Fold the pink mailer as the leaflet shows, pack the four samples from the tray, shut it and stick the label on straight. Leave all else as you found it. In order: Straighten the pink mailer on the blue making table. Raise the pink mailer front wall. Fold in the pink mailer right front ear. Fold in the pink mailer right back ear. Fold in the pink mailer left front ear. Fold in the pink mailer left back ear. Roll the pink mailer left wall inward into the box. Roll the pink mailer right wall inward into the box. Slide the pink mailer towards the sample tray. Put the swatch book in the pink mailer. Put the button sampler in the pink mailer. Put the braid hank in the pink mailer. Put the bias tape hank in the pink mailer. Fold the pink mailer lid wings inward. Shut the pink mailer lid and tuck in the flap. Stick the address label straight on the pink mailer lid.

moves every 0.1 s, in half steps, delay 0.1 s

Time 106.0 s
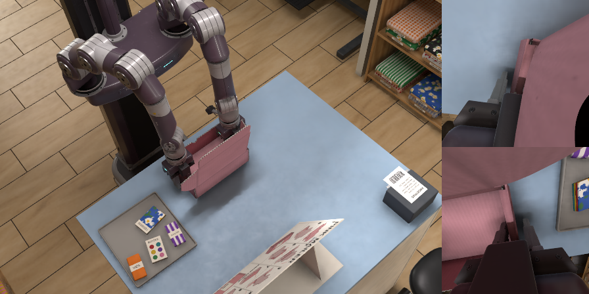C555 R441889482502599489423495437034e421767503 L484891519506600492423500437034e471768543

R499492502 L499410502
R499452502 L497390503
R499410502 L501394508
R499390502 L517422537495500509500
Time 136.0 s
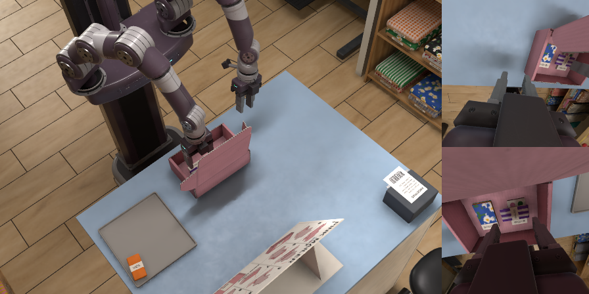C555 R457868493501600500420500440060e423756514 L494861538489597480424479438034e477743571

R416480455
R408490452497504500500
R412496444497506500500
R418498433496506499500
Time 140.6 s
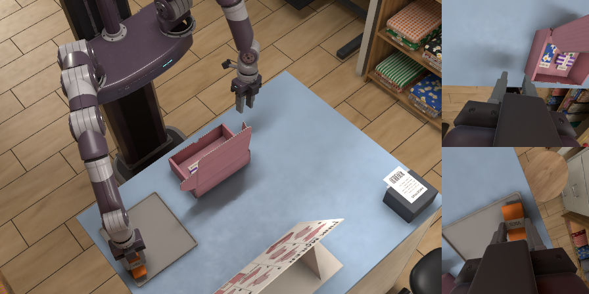C555 R408883409507598484408500460041e388786472 L494861537489597480424479439034e477743571

hold
R499496502
hold
hold
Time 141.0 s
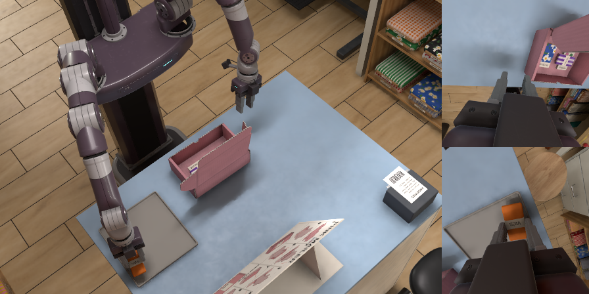C555 R409880409507599484408500460041e388783472 L494861537489597480424479439034e478743571

hold
hold
R499496504 L500500503
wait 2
L500498503
hold
R499492504
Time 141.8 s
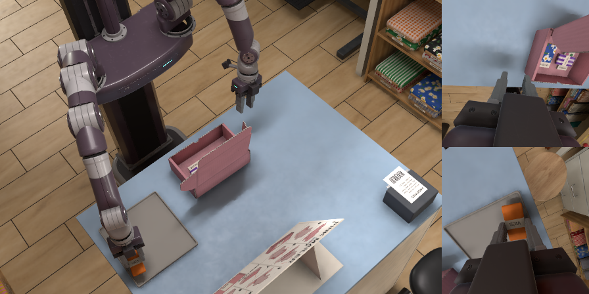C555 R408880409507599484408500460041e388783472 L494861537489597480424479439034e478743571

R503466515
R509442533
R518448563501496498500
R526470593501492498500
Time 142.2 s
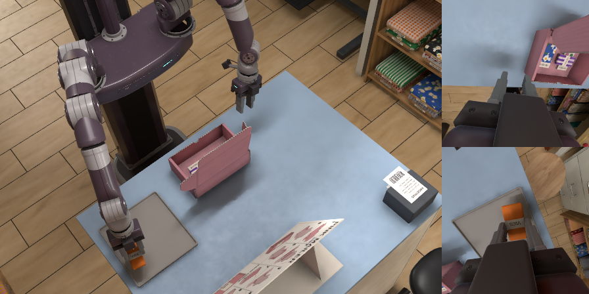C555 R410872414507598484408500460041e388775475 L494861537489597481424479439034e478743571

R528482605500492500500
R529484608502492501500
R527484607503492500500
R528484605503492500500
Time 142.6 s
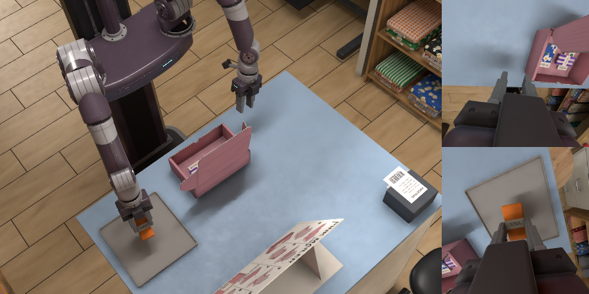C555 R415869436508598483411500455041e392760484 L494861538489597480424479439034e478743571

R527486607503492500500
R528486605503492500500
R535486603503490500500
R543486599503490500500
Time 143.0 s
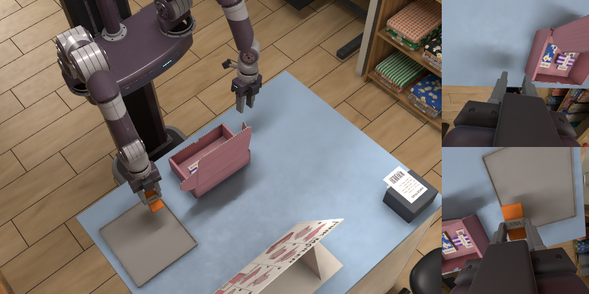C555 R421866459509598484414500450041e396750495 L494861538489597480424479439034e478743571

R554486592501490498500
R562488586501490498500
R571492581502492501500
R578496576502494501500
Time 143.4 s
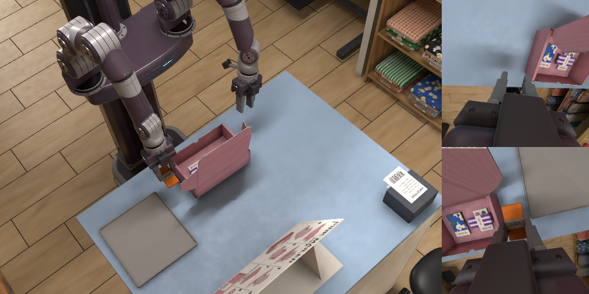C555 R433863478510598485417500444041e403746507 L495861538489597480424479439034e478743571

R584500568501496498500
R588502563
R589502562501498498500
R589504562
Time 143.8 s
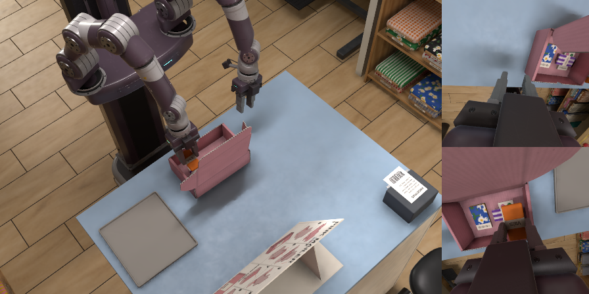C555 R452863492509599486419499442041e413747517 L495861538489597480424479439034e478743571

R590502560500498497500
R587508558
R569536542
R550564525501498498500
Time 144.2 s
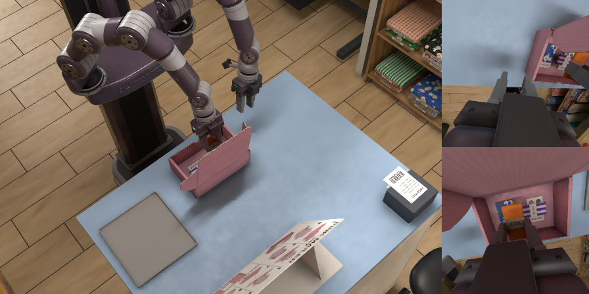C555 R471866505510598486419499441041e423753526 L495861538489597480424479439034e478743571

R525574510
R507570503
R499554502
R496536502500500497500
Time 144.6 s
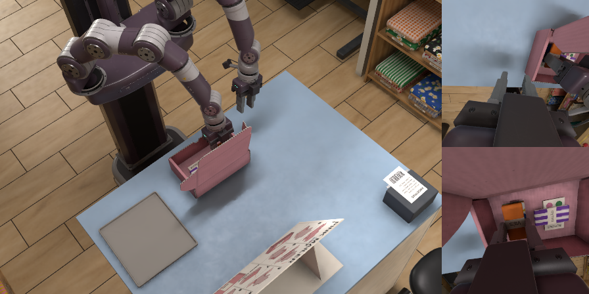C555 R476881507509599487420499440041e432766526 L495862538489597480424479439034e478743571

R497518500
R497504500
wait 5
R497500497
hold
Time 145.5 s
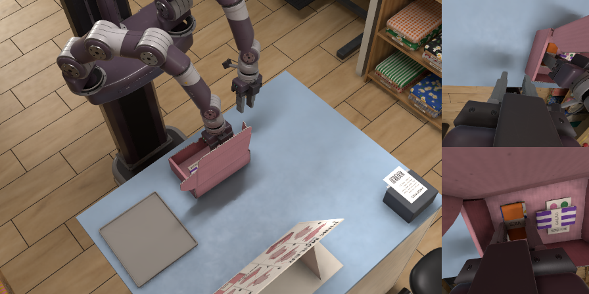C555 R476885507511599486420500440041e433770526 L495861538489597480424479439034e478743571

hold
hold
R495500503500498500513 L496498499
R493500505 L496498499498498499500
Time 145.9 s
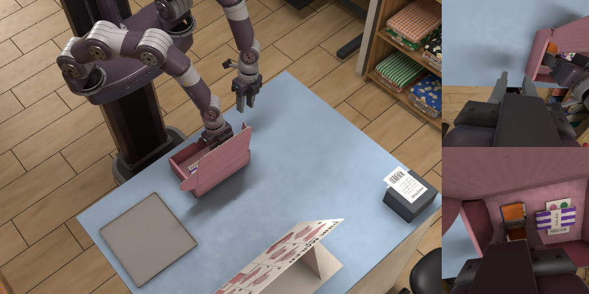C555 R476885507511599486420500440044e433770525 L495861538489597480424479439034e478743571

R495500503 L496498499
R496494502
R497472500
R498446499
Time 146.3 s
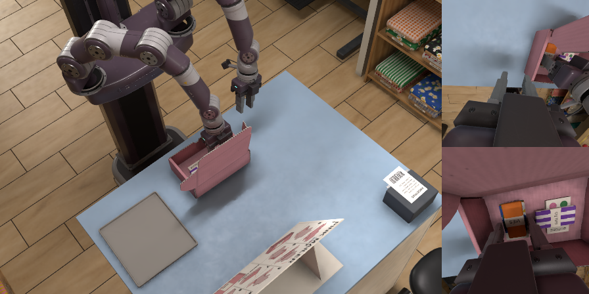C555 R475884507510599486420500440054e433770526 L494861537490597480424479438034e477743571

R498422499
R491414498500500500486
R467436486502500501500
R439466471503500503500
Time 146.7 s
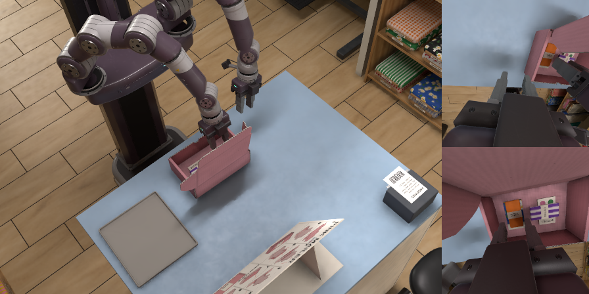C555 R474868507511598486420501440040e428758527 L494861537490597480424479438034e477743571

R421484462504500501500
R413492458506500502500
R411496457506500502500
R411496457506500502500
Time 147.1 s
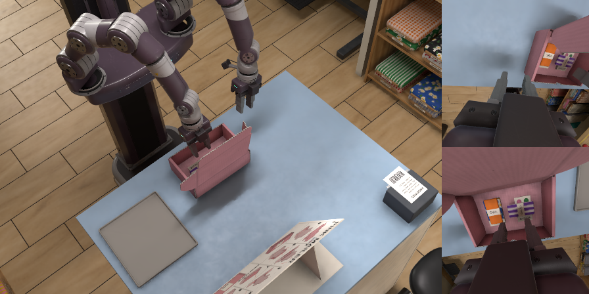C555 R457865498510599490420502439040e419751521 L494861537490597480424479438034e477743571

R412494460
R416494461503500503500
R448496476503500503500
R481500492
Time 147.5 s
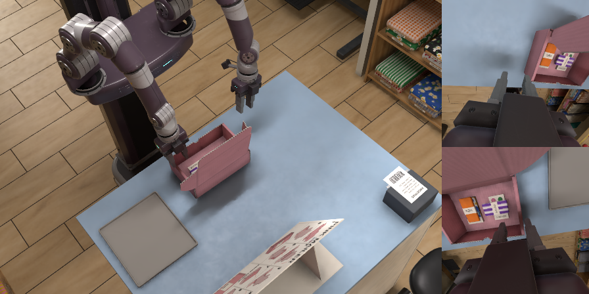C555 R440864489510599493420504440040e409746513 L494861537490597480424479438034e477743571

hold
hold
hold
hold
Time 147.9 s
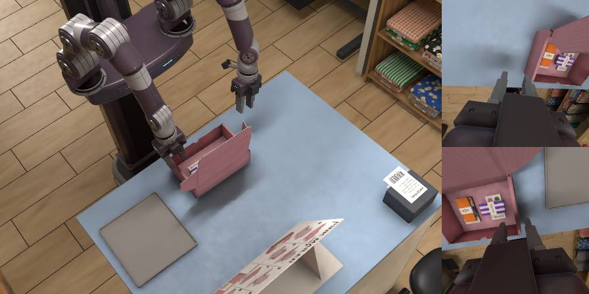C555 R439864488509599494420503440040e408746512 L494861537490597480424479438034e477743571

L497496500
L496496499
hold
hold
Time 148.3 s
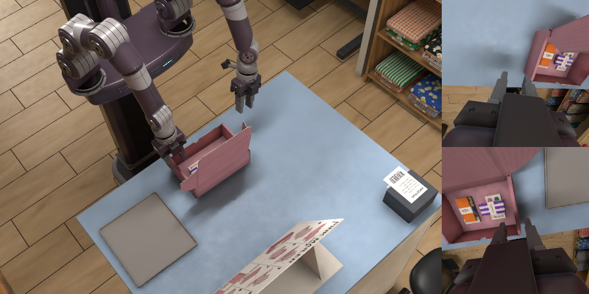C555 R439864488509599494420503440040e408746512 L494861537490597480424479438034e477743571

hold
R499526502 L518496491498478509466
R499556502 L535490479498456519500
R503562497 L541488471497448523500
R508554491 L539488470495448522500
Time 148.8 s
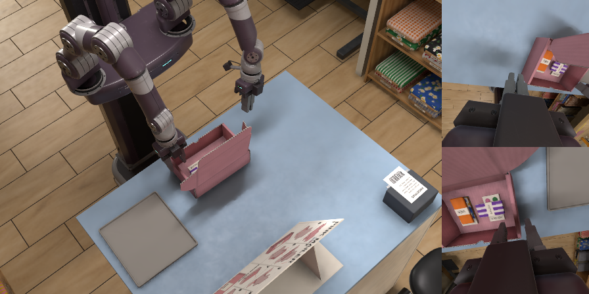C555 R439871488509599494420503440040e411751510 L498860535487596477437474427000e480744571

R517534475 L538486472494448521500
R527514460 L538484472494446521500
R532506454 L538486472494446521500
R532506454 L539486470494448521500
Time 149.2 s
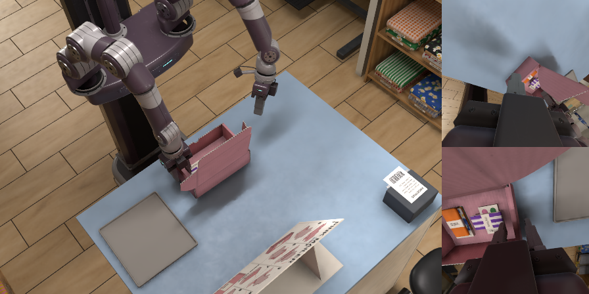C555 R443879483509599494420503440040e415759505 L507858528482593467476464410000e485747572

R518504471 L539486470494448521500
R505500491498500499460 L539486470494446521500
L541486471494446521500
L539486470494448521500
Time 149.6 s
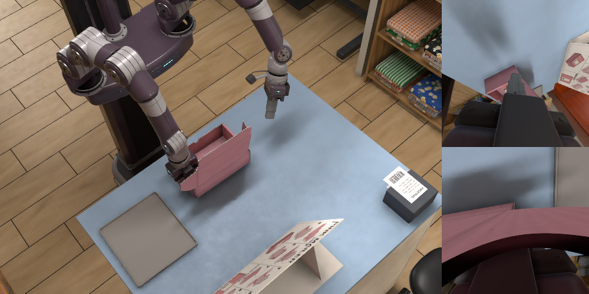C555 R448880476509599494420503439022e416763503 L516855521483589457519460410000e490750572

L530488460495456519500
L518492445496466517500
L498496429497484516500
L476500421499498514500
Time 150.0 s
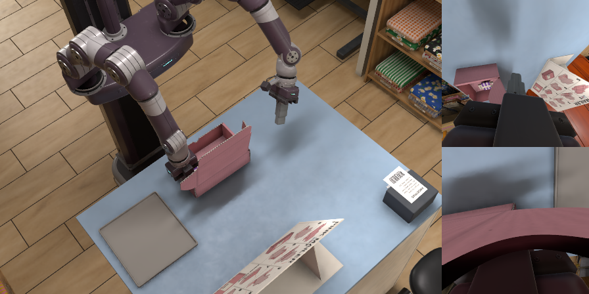C555 R448880477509599493420503440013e416763503 L523853512486585449554463424000e492754570

L454500432497506513500
L446500452497506513500
L463498475497504507500
L487498494497502503500
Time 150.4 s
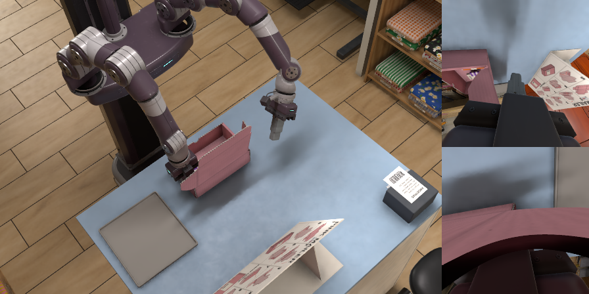C555 R448880477509599493421503439013e416763503 L516854498476582449557469424000e491759562

hold
R499498502500500500500 L499498502
hold
L497496500500500500540
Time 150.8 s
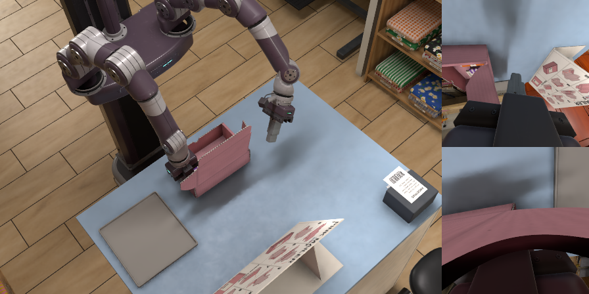C555 R448880477509599493420503440013e416763503 L515854497474581448557469424000e491760561

L497490503500500500540
L497484507498500499540
L488488518499500502526
L477494528499500502514
